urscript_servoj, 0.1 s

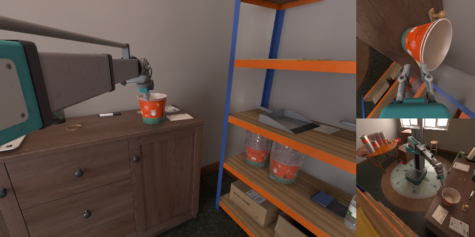R joints -57 184 206 0 -49 90, 596 835 168, 36 55 -76, 42 63 65, 20. Torso joints 616. Camera 309 7 347, 46 83 -32, 88 -48 1
servoj([-0.9918, 0.184, 0.206, -0.0015, -0.8591, 1.5759])
rq_move(183)
set_torso([0.616])

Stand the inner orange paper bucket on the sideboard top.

servoj([-0.9930, 0.191, 0.213, 0.0051, -0.8489, 1.5653])
